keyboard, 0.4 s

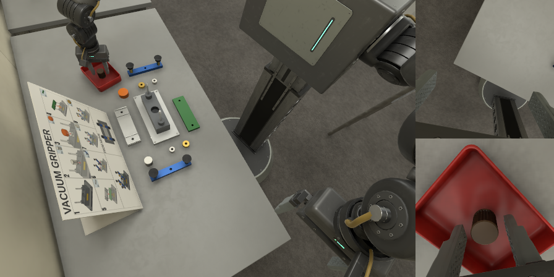R -365 803 688, 0 100 0, -98 0 -21, 46. L 226 406 23, 0 100 0, -68 0 73, 110. Base. Camera 840, 11 89 44, 99 -12 0

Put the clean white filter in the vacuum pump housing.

R> d1 r15 s1
